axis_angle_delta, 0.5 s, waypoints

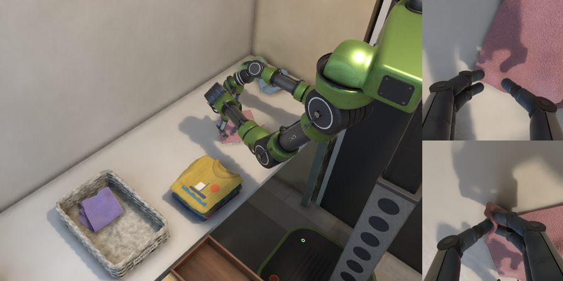R 676 -138 867, 21 16 -97, -78 -57 -26, 0, tips 0 -7 142, 12 8 144, -12 8 144. L 558 -13 865, 1 1 -100, -38 -93 -2, 26, tips 0 22 145, 12 -21 146, -12 -21 147. Base. Camera -140 978 2050, 44 -54 -72, -77 -64 1

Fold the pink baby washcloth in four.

right position: 0.0 0.0 0.0; thumb: 0.0 2.2 -1.4; index: 0.0 -1.8 -0.9; middle: 0.0 -1.8 -0.9
left position: -0.5 0.2 0.3; rotation: 0.00 0.02 -1.00 18.7; gripper: 3.8; thumb: 0.0 0.6 0.0; index: 0.0 -0.6 0.0; middle: 0.0 -0.7 0.0
base: 0.0 0.0 0.0
